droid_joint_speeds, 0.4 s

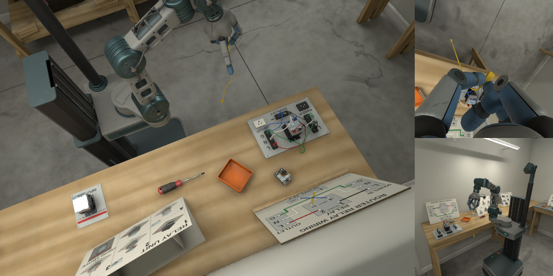R joints 56 -67 -9 87 12 84 18, 497 -91 1193, 30 4 -95, 91 -32 27, 1, tips 0 -9 157, -24 0 99, 0 11 156, -127 0 135. Torso joints 572. Base. Camera 224 -737 1996, 8 38 -92, 93 -37 -7

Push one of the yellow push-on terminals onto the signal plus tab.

[0.01, 0.00, 0.01, -0.01, 0.00, 0.00, 0.00, 1.00, 0.000, 0.000, 0.000, 0.000, 0.000, 0.000, 0.000, 0.000, 0.000, 0.000, 0.000, 0.000, 0.000, 0.013, 0.000, 0.000]
